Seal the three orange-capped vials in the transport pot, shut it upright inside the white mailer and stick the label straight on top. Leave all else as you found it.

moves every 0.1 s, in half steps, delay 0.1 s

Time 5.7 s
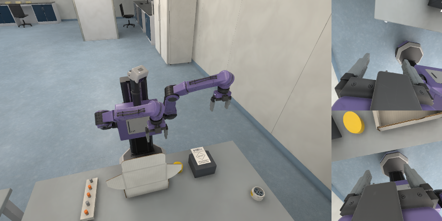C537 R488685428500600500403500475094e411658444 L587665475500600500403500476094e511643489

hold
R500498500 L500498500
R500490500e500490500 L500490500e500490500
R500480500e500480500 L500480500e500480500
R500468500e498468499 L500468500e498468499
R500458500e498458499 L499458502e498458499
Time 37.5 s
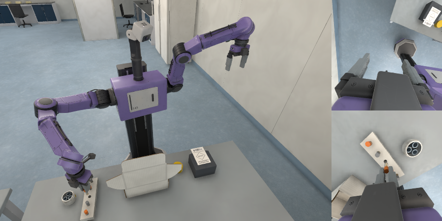C537 R407693358500600500403500525013e354623422 L601600486500600500408500460094e524578487

R387494487e454544538
R384504485500500500500e460542537
R402514489e470538527
R431522492
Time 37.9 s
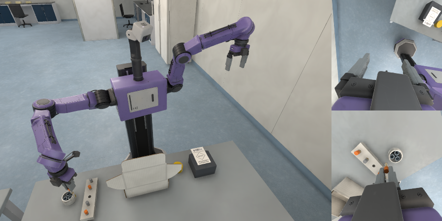C537 R390689356500600500403500525013e347630428 L600600486500600500408500460094e524579487

R461522496
hold
hold
hold
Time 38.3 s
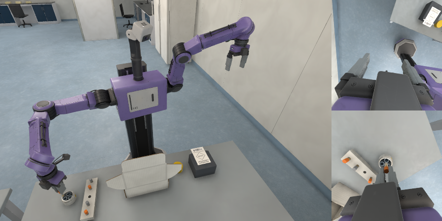C537 R380692354500600500403500525013e344634430 L601600486500600500408500460094e524578487

hold
hold
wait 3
R500512500
R499526502
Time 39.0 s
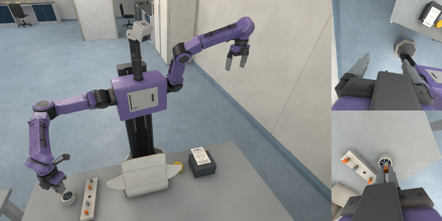C537 R380692354500600500403500525013e344634430 L601600486500600500408500460094e524578487

R499536502
R499536502
R500530500
R500522500
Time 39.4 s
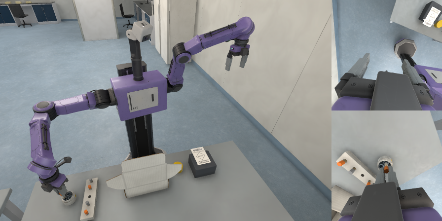C537 R380698355500600500403500525013e344634430 L601600486500600500408500460094e524578487

R502514501
hold
hold
hold
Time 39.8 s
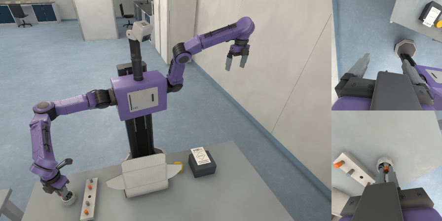C537 R380700355500600500403500525013e344635430 L601600486500600500408500460094e524578487

R500514500
R500528500
R500532500
R500522500
R500512500
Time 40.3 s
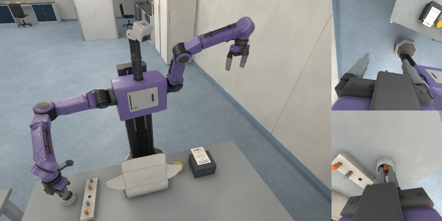C537 R380704355500600500403500525013e345635429 L601600486500600500408500460094e524578487

R500504500500500500510
R500500500500500500508
hold
hold
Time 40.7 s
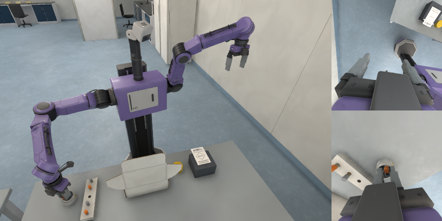C537 R380705355500600500403500525021e345635429 L601600486500600500408500460094e524578487

R500494500
R502468501
R509442505500504500505
R534440518500516500500
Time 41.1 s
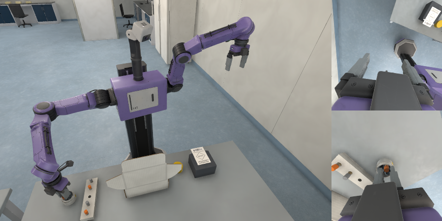C537 R380703355500600500403500525023e345635429 L601600486500600500408500460094e524578487

R565460531500530500500
R589486543500542500500
R600500547500546500500e512482488
R601508550501548498500
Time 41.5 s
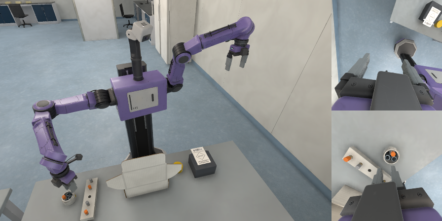C537 R392696360500600499409500542026e345633430 L601600486500600500408500460094e524578487

R595510547501544498500
R566508534501532498500
R534504518
hold
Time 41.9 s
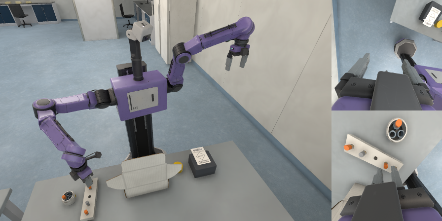C537 R406697367500600500422500563026e348628426 L601600486500600500408500460094e524578487

hold
hold
hold
hold
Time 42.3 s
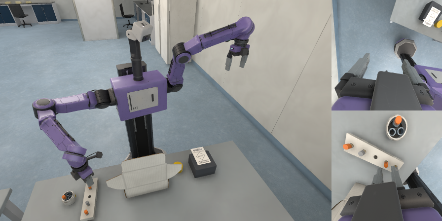C537 R407697367500600500423500563026e349628426 L601600486500600500408500460094e524578487

R500518500
R498536499
R498546499
R499540497
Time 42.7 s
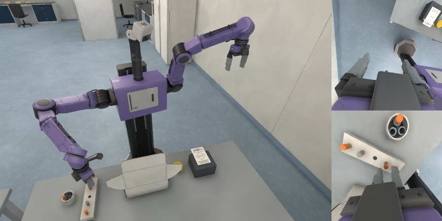C537 R407700367500600500423500563026e349628426 L601600486500600500408500460094e524578487

R500526500
hold
hold
hold
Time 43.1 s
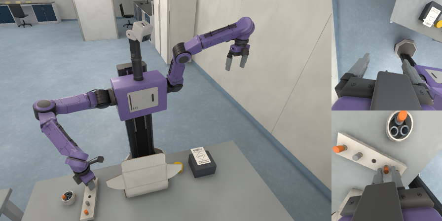C537 R407706367500600500422500563026e350629425 L601600486500600500408500460094e524578487

R500500500500500500483
hold
hold
hold
R500492500
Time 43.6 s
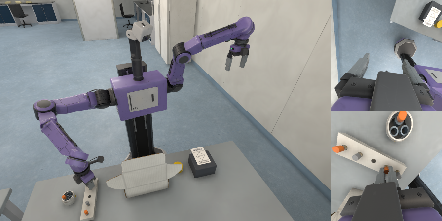C537 R407706367500600500422500563013e350629425 L601600486500600500408500460094e524578487

R500460500
R497426498
R483408490
R461414479e489498514
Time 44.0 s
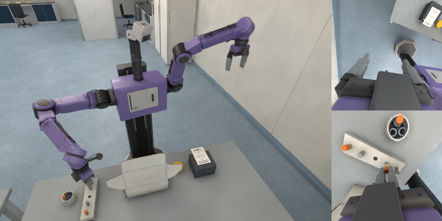C537 R406698367500600500422501563013e349628426 L601600486500600500408500460094e524578487

R430444461e484514516
R406478447
R407510445
R423524457
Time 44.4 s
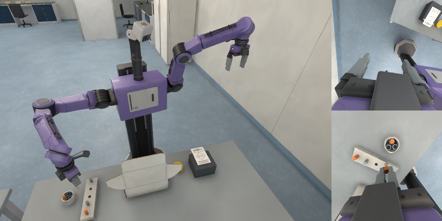C537 R394689360501600500422501563013e346629429 L601600486500600500408500460094e524578487

R454522475
hold
hold
hold
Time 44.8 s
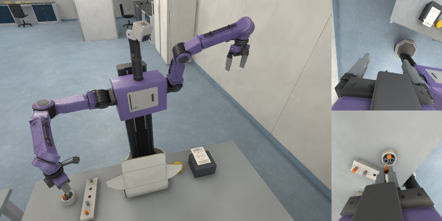C537 R386692356500600500422500563013e346631429 L601600486500600500408500460094e524578487

hold
hold
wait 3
R501514498
R501528498
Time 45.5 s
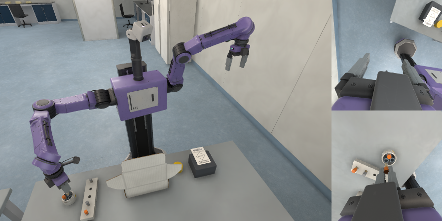C537 R386692356500600500422500563013e346631429 L601600486500600500408500460094e524578487

R500536500
R500534500
R500528500
R500524500
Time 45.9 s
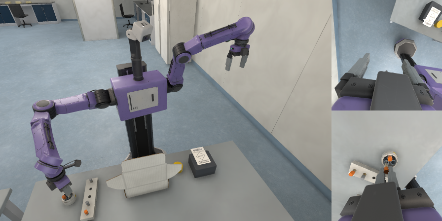C537 R386698356500600500422500563013e346631428 L601600486500600500408500460094e524578487

R500516500
hold
hold
hold
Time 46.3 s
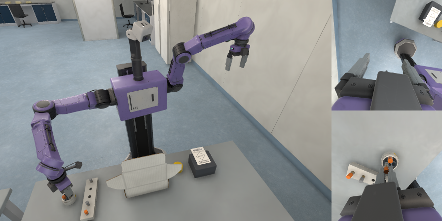C537 R386700356500600500422500563013e346632428 L601600486500600500408500460094e524578487

R500514500
R500528500
R500532500
R500522500
R500510500
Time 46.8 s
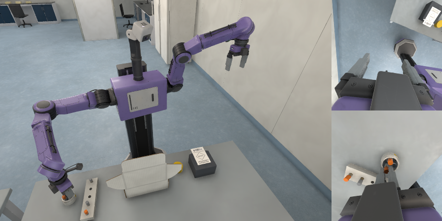C537 R386704356500600500423500563013e347632427 L601600486500600500408500460094e524578487

R499504502500500500510
R500500500500500500508
R500500500
hold
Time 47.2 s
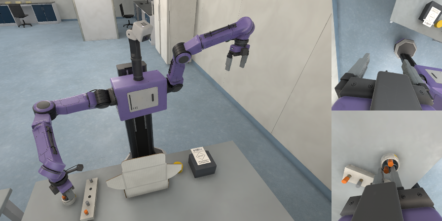C537 R386705356500600500422500563023e347632427 L601600486500600500408500460094e524578487

R502494501
R506462497500494500500
R516432489500486500505
R541436471500462500500e532464473
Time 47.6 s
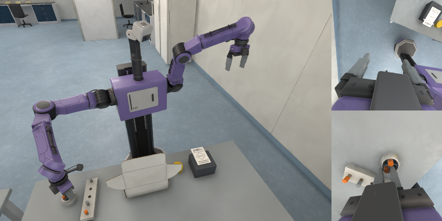C537 R387704356500600500422500563021e347632427 L601600486500600500408500460094e524578487

R566464455500440500500e558460448
R585494443500422500500e580464431
R590506437500416500500e587476431
R591510435500414500500e591492433
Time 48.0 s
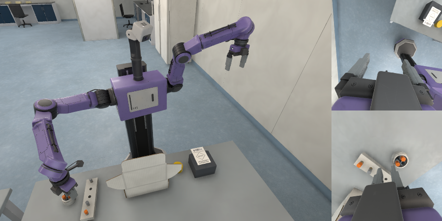C537 R396696349500600500407500537026e355625420 L601600486500600500408500460094e524579487

R586510441498420499500
R561508459498444499500
R533504480498470499500
hold
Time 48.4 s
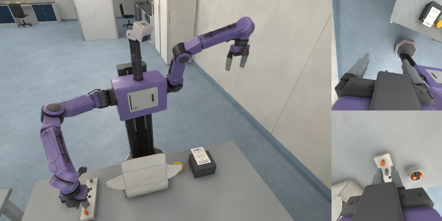C537 R411697339500600501400500490026e370624410 L601600486500600500408500460094e524578487

hold
hold
hold
hold
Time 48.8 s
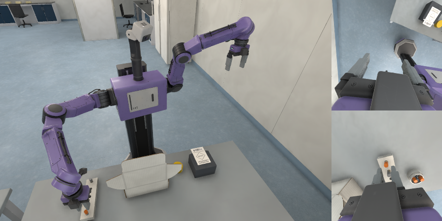C537 R412697338500600500401500486026e371624409 L601600486500600500408500460094e524578487

R500518500
R497536501
R497546501
R498542499
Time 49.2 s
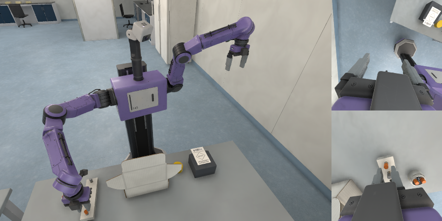C537 R412701338500600500401500486026e371625409 L601600486500600500408500460094e524578487

R500526500
hold
hold
R499500502
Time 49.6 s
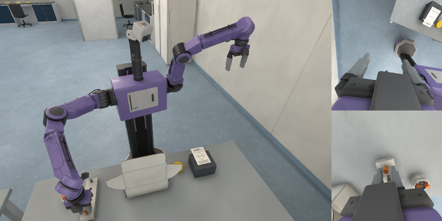C537 R412705338500600500401500486026e372627408 L601600486500600500408500460094e524578487

R500500500500500500483
hold
R500500500
hold
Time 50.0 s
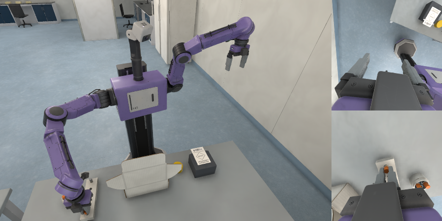C537 R412705338500600500401500486013e372627408 L601600486500600500408500460094e524578487

R500482500
R500452500
R495422504
R487408511e476474521
R466422526
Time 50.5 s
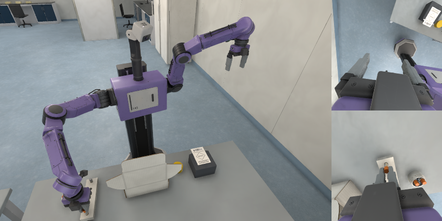C537 R411699338500600500401500486013e371624409 L601600486500600500408500460094e524578487

R440452543
R417482558
R405496567
R403502570
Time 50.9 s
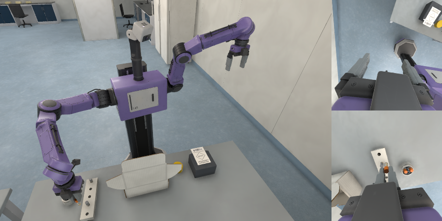C537 R403688344500600499401500486013e360623416 L601600486500600500408500460094e524578487

R405502571
R417510562
R437520549
R458526531
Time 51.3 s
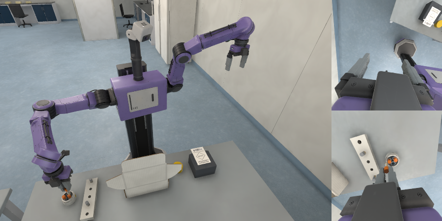C537 R386689356501600499401501486013e345633430 L601600486500600500408500460094e524578487

hold
R492508505
hold
hold
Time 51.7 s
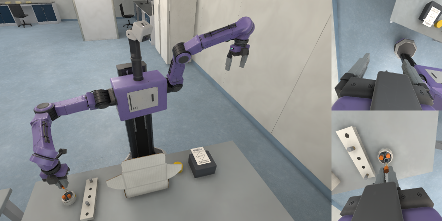C537 R381692360500600500401500486013e341639434 L601600486500600500408500460094e524578487

hold
hold
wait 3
R500512500
R501526498
